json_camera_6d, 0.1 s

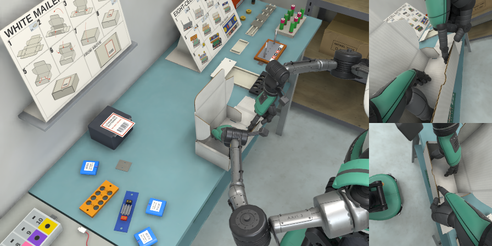R 324 -12 1513, 56 49 67, -82 44 36, 0, tips 26 83 87, 28 145 95, 5 40 64, -10 38 59, -21 38 54. L 153 88 1513, 1 65 76, 19 74 -64, 84, tips 15 2 125, 21 -97 126, 4 -98 125, -12 -98 121, -27 -98 106. Base. Camera 2062, -1 -66 -75
{"right": {"position": [0.324, -0.012, 1.513], "rotation": [0.117, 0.748, -0.653, -0.820, 0.444, 0.362], "gripper": 0.000, "thumb": [0.026, 0.083, 0.087], "index": [0.028, 0.145, 0.095], "middle": [0.005, 0.040, 0.064], "ring": [-0.010, 0.038, 0.059], "little": [-0.021, 0.038, 0.054]}, "left": {"position": [0.153, 0.088, 1.513], "rotation": [0.982, -0.147, 0.115, 0.187, 0.743, -0.643], "gripper": 0.084, "thumb": [0.015, 0.002, 0.125], "index": [0.021, -0.097, 0.126], "middle": [0.004, -0.098, 0.125], "ring": [-0.012, -0.098, 0.121], "little": [-0.027, -0.098, 0.106]}, "base": [0.000, 0.000, 0.000]}

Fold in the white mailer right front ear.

{"right": {"position": [0.324, -0.011, 1.515], "rotation": [0.119, 0.747, -0.654, -0.816, 0.448, 0.364], "gripper": 0.000, "thumb": [0.026, 0.083, 0.087], "index": [0.035, 0.135, 0.104], "middle": [0.005, 0.040, 0.064], "ring": [-0.010, 0.037, 0.059], "little": [-0.021, 0.038, 0.054]}, "left": {"position": [0.153, 0.098, 1.520], "rotation": [0.982, -0.153, 0.112, 0.189, 0.736, -0.650], "gripper": 0.085, "thumb": [0.015, 0.002, 0.125], "index": [0.021, -0.097, 0.126], "middle": [0.004, -0.099, 0.126], "ring": [-0.012, -0.098, 0.121], "little": [-0.027, -0.098, 0.106]}, "base": [0.000, 0.000, 0.000]}
